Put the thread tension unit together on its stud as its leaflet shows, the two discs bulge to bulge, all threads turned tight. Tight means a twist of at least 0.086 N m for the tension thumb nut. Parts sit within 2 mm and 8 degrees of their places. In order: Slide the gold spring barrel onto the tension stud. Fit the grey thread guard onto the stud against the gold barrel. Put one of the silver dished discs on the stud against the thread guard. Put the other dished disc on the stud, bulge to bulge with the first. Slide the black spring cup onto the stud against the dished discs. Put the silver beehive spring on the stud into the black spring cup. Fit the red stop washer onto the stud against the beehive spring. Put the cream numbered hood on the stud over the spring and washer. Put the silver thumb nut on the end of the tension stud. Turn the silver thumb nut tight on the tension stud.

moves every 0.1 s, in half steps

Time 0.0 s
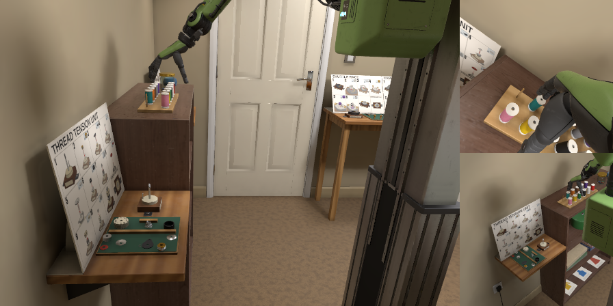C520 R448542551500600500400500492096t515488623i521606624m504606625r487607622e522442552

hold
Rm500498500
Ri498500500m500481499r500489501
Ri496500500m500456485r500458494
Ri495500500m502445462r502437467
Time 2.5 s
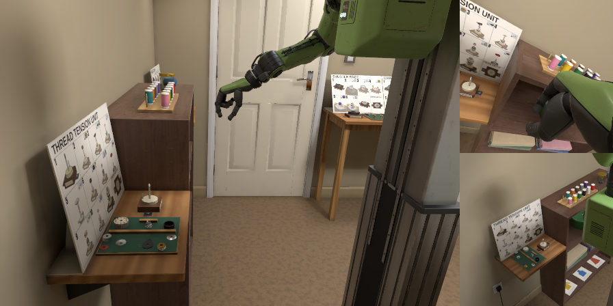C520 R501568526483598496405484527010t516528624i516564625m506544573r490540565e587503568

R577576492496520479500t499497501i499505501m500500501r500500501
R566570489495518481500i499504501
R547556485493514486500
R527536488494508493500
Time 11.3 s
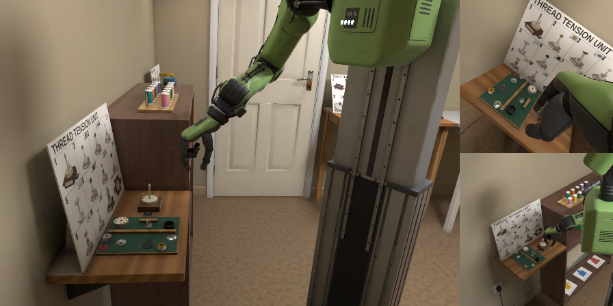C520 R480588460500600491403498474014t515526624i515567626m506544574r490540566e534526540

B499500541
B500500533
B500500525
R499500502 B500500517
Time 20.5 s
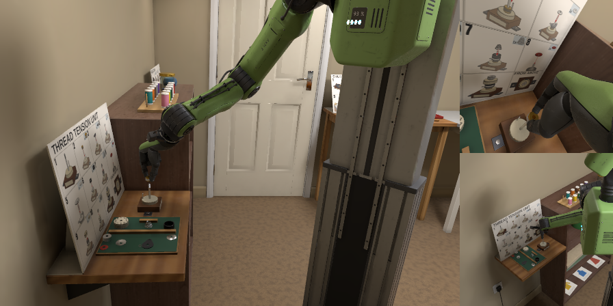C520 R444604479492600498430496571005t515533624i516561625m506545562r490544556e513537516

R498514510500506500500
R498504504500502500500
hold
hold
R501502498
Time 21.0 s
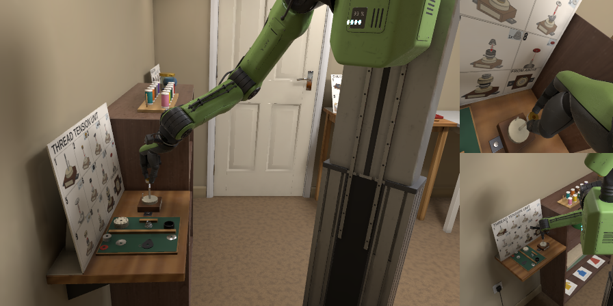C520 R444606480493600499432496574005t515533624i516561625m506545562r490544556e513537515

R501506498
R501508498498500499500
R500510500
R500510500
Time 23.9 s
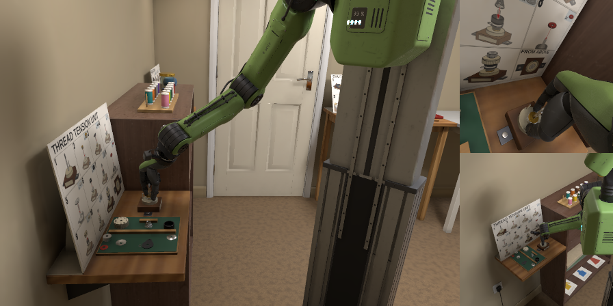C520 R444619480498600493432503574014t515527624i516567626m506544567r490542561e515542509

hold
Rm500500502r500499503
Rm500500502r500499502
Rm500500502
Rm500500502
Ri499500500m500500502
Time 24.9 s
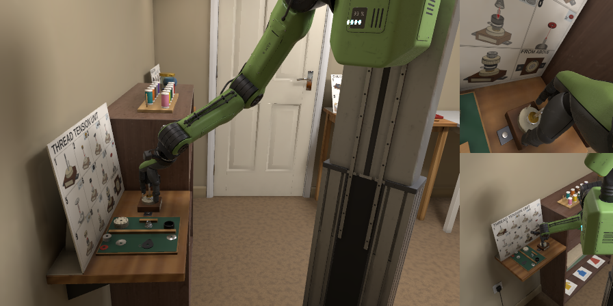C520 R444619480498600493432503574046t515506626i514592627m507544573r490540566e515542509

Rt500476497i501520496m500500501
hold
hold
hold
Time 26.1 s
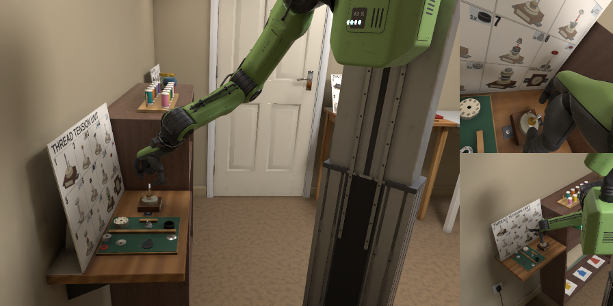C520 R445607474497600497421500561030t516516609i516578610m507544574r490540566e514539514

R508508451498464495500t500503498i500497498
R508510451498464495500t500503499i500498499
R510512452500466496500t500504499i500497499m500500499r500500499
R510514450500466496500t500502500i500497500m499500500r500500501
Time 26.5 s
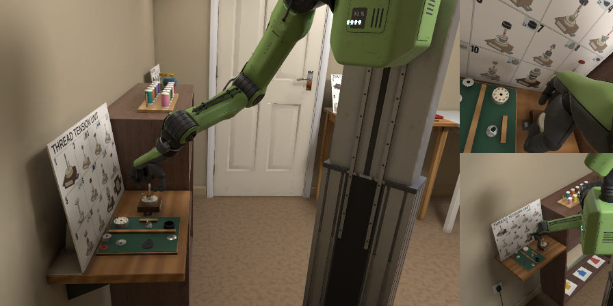C520 R447609463503600497406504535021t516522606i517572607m507544574r490540565e516542511

R509516447499466497500t500501500i500497500r500501500
R510518446499464497500t501507499i501492498m500500498r500500498
R512520446498464499500t501500500i500499500m501500500r500500499
R512520446500464500500t501500500i500502501m500500501r500499501
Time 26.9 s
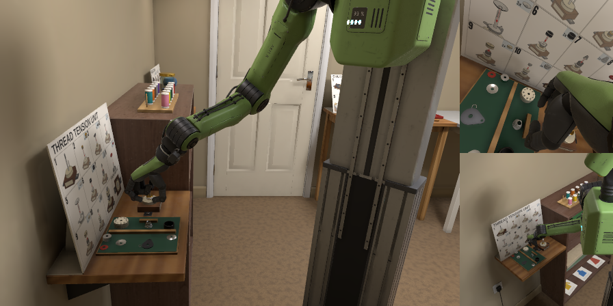C520 R449613451505600497401505509016t517524606i517568607m506544573r490540565e519546506

R510518446500466500500
R511520444499466502500r500500501
R512520442498464504500
R513520443500464504500
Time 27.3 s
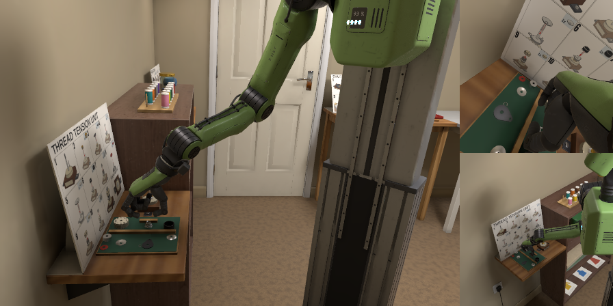C520 R451617439504600499402503483019t517523606i517571608m506544574r490540566e522550499

R513518445501466507500
R511518448501470507500
R510514461500476504500
R507508473500484504500
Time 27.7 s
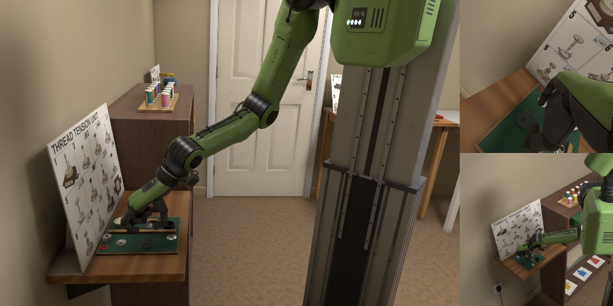C520 R453621430500600501407500463019t517523606i517571608m506544574r490540566e525553491

R505506487
R502502496
hold
hold
R500518500
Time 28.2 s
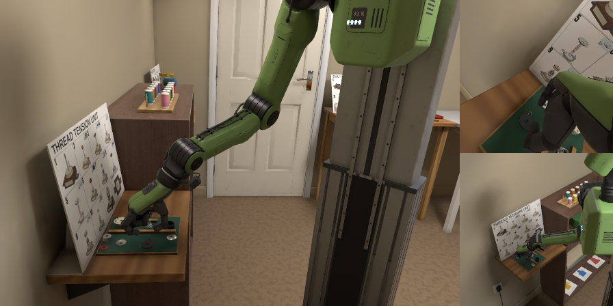C520 R453621429499600500408499462019t517523606i517571608m506544574r490540566e525553490

R500534500499500497500
R500534500
R498526499
R500522500
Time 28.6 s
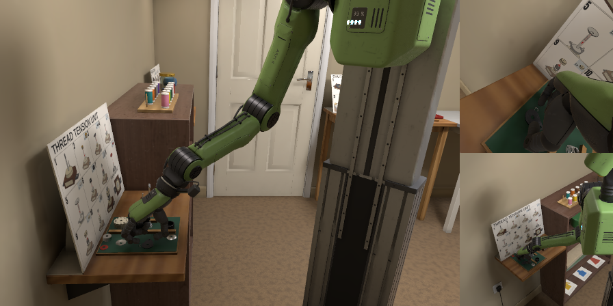C520 R453628429500600500408500462019t517523606i517571608m506544574r490540566e525554487

R500520500
R500512500500500500500
hold
hold
Rt500505500i500496500
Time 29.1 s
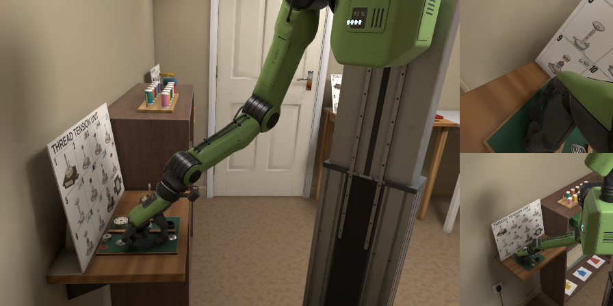C520 R453630429500600499408500462019t517523606i517570607m506544574r490540566e525554486

hold
Ri500496500
Ri500496501
Rt500501500i500496501
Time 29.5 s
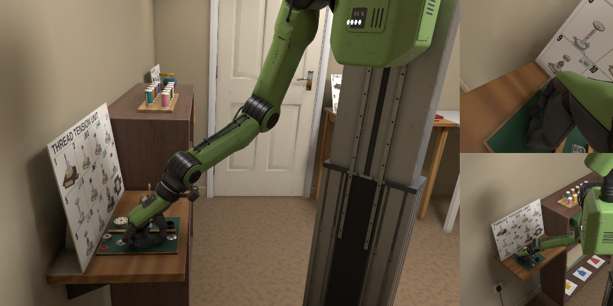C520 R453630428500600500408500462013t517528606i517568607m506544574r490540566e525554486

Rt500497500i500499500
Rt500500499i500498499m500500499r500500499
Rt501503499i501495498m500500497r500500497
hold
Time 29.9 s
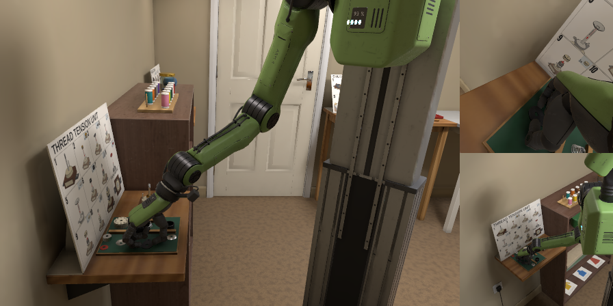C520 R453630428501600500408500462013t517527606i517566607m506544573r490540565e525554486

Rt501504499m500500497r500500497
R502498501t500505498i501494498m500500497r500500497
R500490500t500506498m500500497
R500482500i501493498m501500497r500500497
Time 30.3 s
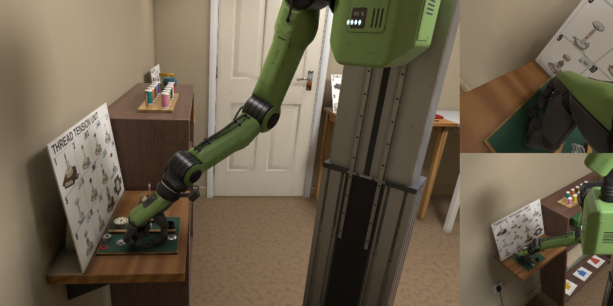C520 R453629429501600500408501462013t517527606i518566607m506544569r490540561e525554487

R500480500m501500497
R500480500m500500497r500501497
R500478500499500502500
R500482500t500507497m500500497r500501498
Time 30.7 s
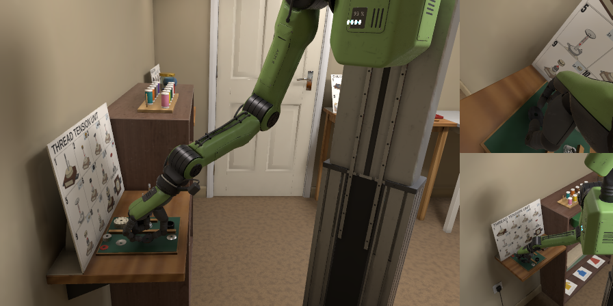C520 R453625429500600500408500462013t517527607i517566608m506544566r490541558e525554489

R501490498500500500500
hold
Rm500501499r500501499
hold
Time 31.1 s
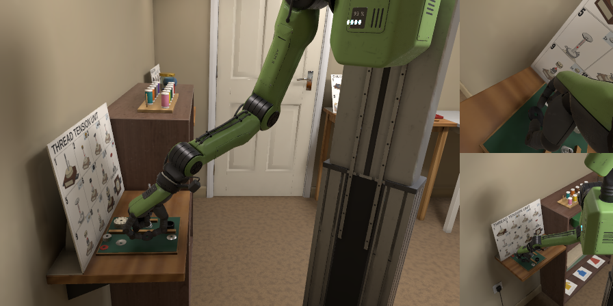C520 R453624429500600500408500462013t517527607i517566608m507544563r490542556e525554489

hold
R495488522500508500500
R491476546499518497500
R486466568499528497500
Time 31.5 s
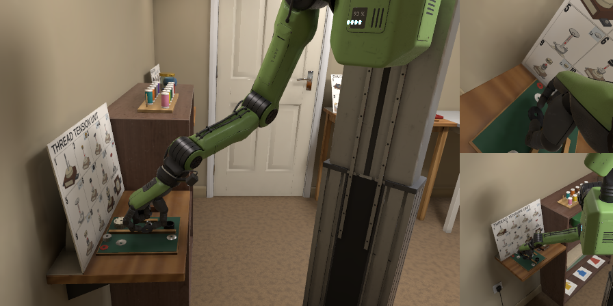C520 R452621435500600499405500470013t517527607i517566608m507545563r490542556e524552493

R485460581499534497500
R485456587500536500500
R486456585502536501500
R485460581502536501500
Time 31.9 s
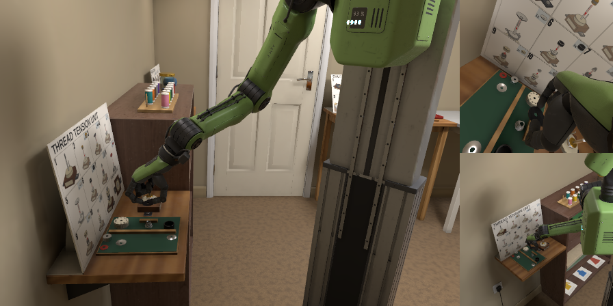C520 R449612451501600499400501493013t517527607i517566608m507545563r490542556e520545508

R485468576502536501500
R485480572502536501500
R487490566502536501500
R489494563502536501500
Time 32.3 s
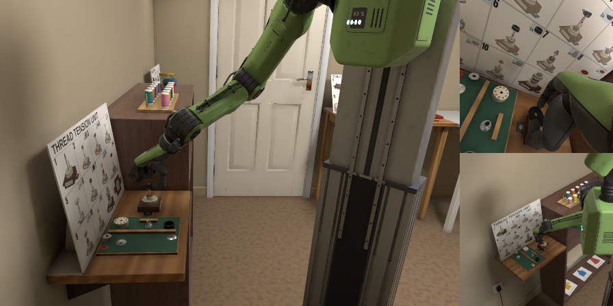C520 R446608468499600500403499523013t517527607i517566608m507545563r490542556e516538517

R488496558503536503500
R489498556501536503500
R491504551501532503500
R493512536502522501500
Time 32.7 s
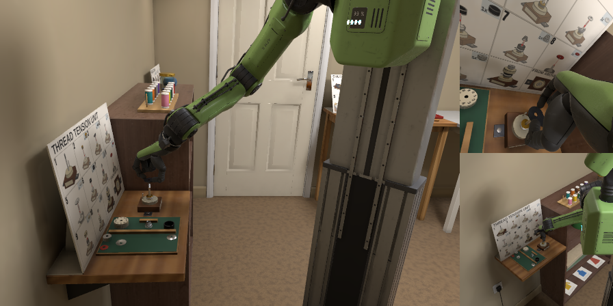C520 R444608479497600501411497546013t517527607i517566608m507545563r490542556e514535520

R496518520500512500500
R499512508
R499504502500502500500
hold
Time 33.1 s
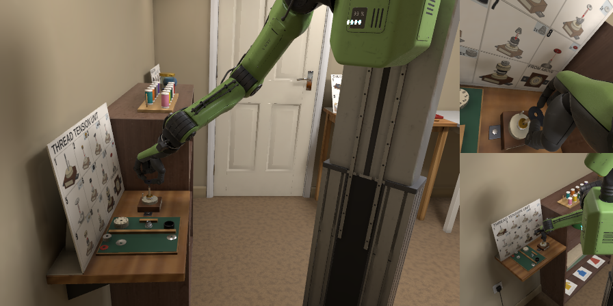C520 R444611481498600501413497549013t517527607i517566608m507545563r490542556e514535519

hold
R500502500
R500506500
R500508500
R501510498498500499500
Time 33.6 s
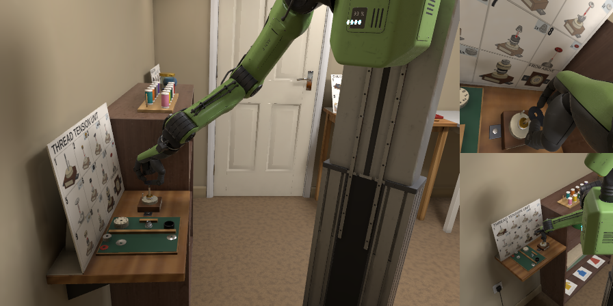C520 R444612481498600501413498549013t517527607i517566608m507545563r490542556e515536518

R501510498
R500508500
R500504500
hold
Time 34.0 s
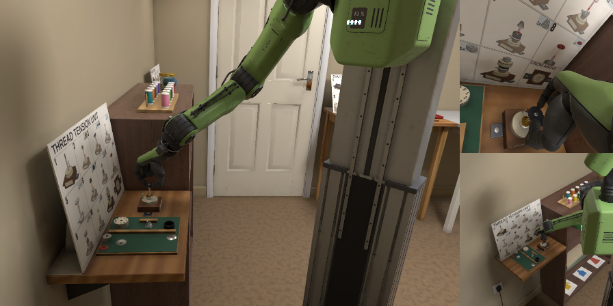C520 R444613481499600500413499549013t517527607i517566608m507545563r490542556e515537518

R500500500
hold
R500502500500500500500
R500512500501500498500
R500524500499500497500
R500530500497500497500
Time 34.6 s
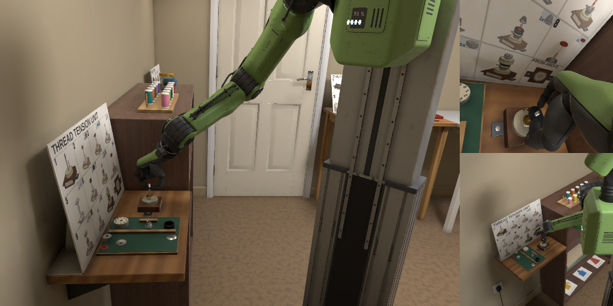C520 R444616481500600500413500549013t517527607i517566608m507545563r490542556e515538516

R500528500
R500522500499500497500
R500516500
hold
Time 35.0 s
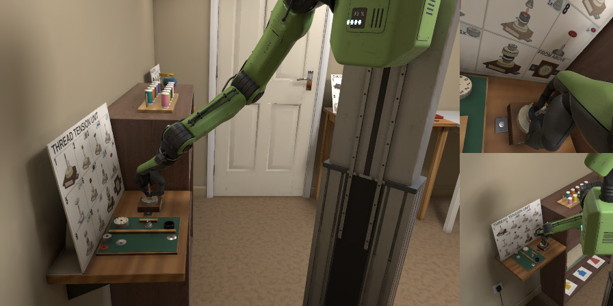C520 R444621481502600498413502549013t517527607i517566608m507545563r490542556e516540513

hold
hold
R500500500500500500500t500503499i500497499
Rt500501500i500499500
Rt500498500i500502500
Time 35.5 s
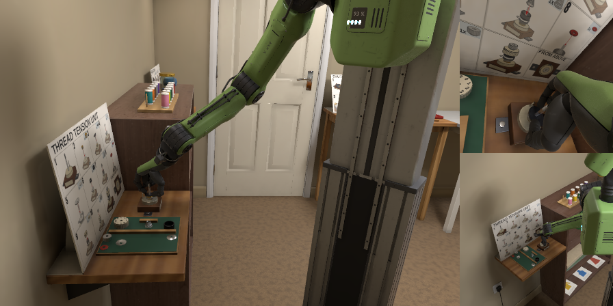C520 R444621481502600498413503549013t517527607i517566608m507545563r490542556e516540513

Rt500497500i500503500
Rt500495500i500505500m500500501
Ri499505500m500499505r500499505
Rm500500506
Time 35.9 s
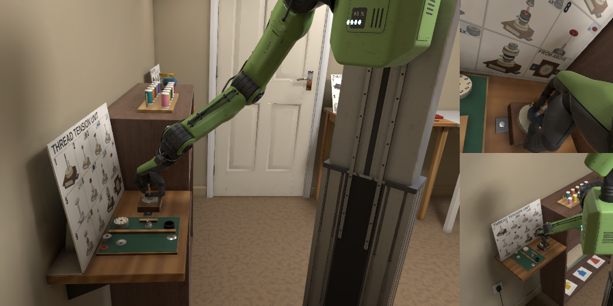C520 R444621481502600498413503549020t517522607i517571608m507544566r490542559e516540513

Rm500500506r500499505
Rm500500506r500499505
Rm500499505r500499505
hold
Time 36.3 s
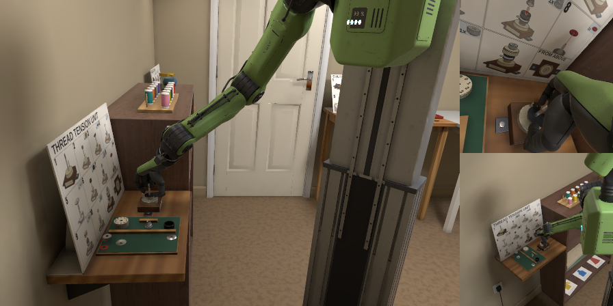C520 R444621481502600498413503549021t517522607i516572608m507544573r490540565e516540513

hold
R504494502500504500500
R507488503502510501500m500500501
R512490507500520500500
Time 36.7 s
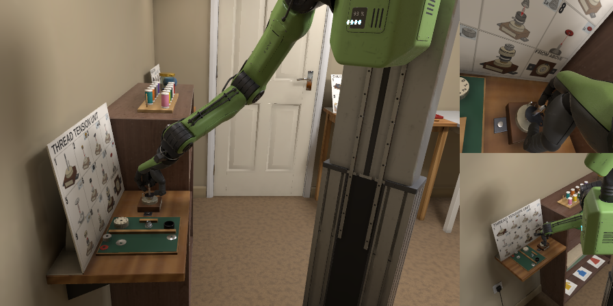C520 R445620481502600499416502554021t517522607i516572608m507543574r490540566e516540514

R518496508500528500500
R524500504499532497500
R526500496499532497500
R524498489499532497500
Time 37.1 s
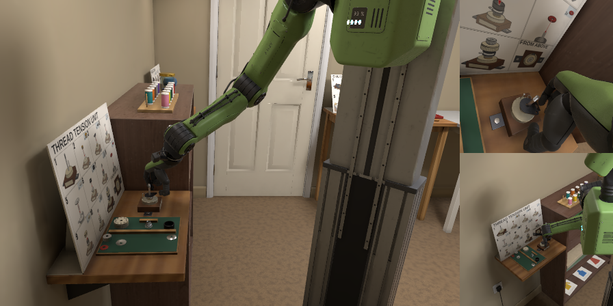C520 R450620482502600497430504572021t517522607i516572608m507543574r490540566e517542512

R521498481499532497500
R516500477499532497500
R510500472499532497500
R503502468499532497500
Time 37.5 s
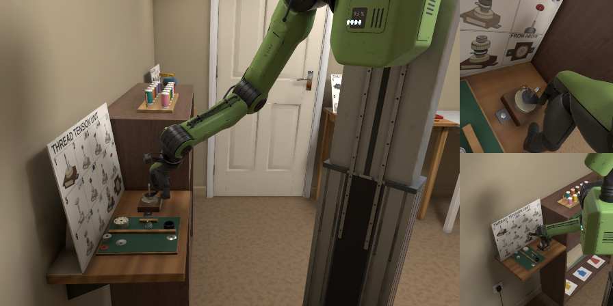C520 R452619476503600495450506586021t517522607i516572608m507543574r490540566e517545505

R497506471499528497500
R496510479499522497500
R497512488499514497500
R498508504500506500500
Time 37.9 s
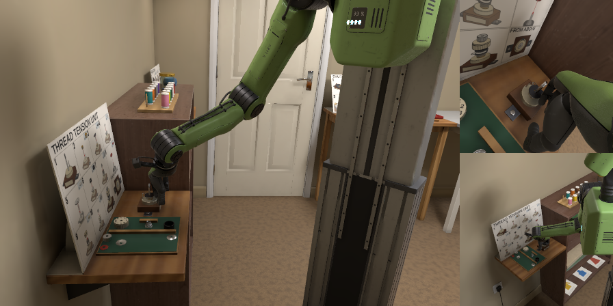C520 R452622472504600494462507592021t517522607i516572608m507543574r490540566e515548496

R502502516
R501500522503500503500
R497500523
R491500520504500502500
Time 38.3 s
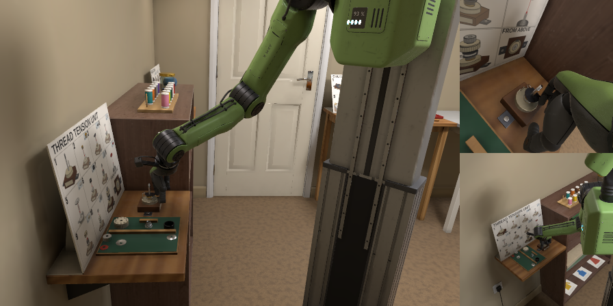C520 R451622477502600496463505593021t517522607i516572608m507543574r490540566e515547499

R488500517
R483500514502498501500
R482500512502498501500
R481500509502500501500
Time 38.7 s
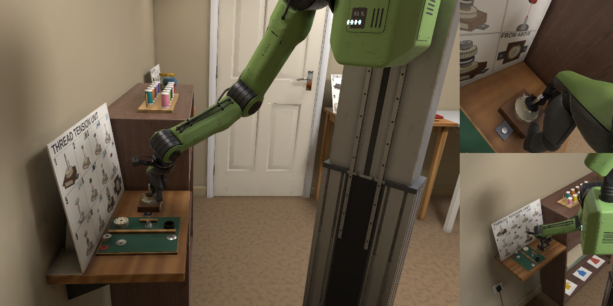C520 R448622480502600497462503592021t517522607i516572608m507543574r490540566e513546499

R479498504
R482498501499492502500
R487498499498484499500
R496500500498474499500
